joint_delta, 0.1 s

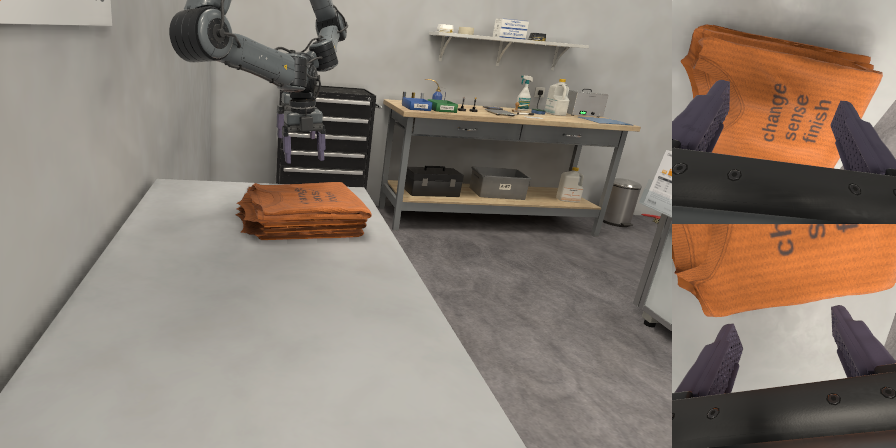R joints -9 32 -59 114 -19 -76 149, 168 -78 1029, 9 4 -100, 91 41 10, 82. L joints 22 41 -92 120 -63 -67 87, 100 138 1047, 0 0 -100, 91 41 0, 93. Torso joints 781. Base. Camera 405 -1418 1344, -9 93 -35, 99 13 8

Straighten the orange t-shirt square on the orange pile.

R604570274506721555479496 L500500500499501500499500 B500500500
